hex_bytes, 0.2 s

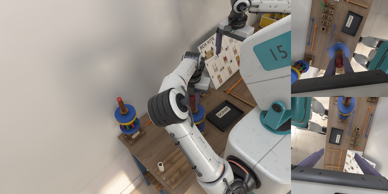R 276 691 774, 0 100 0, -66 0 75, 128. L 79 786 601, 0 100 0, 92 0 -40, 24. Base. Camera 1806, -13 75 65, 99 17 0

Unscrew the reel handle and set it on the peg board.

8008008008008008000008008008008017FE2FFFFF800800800
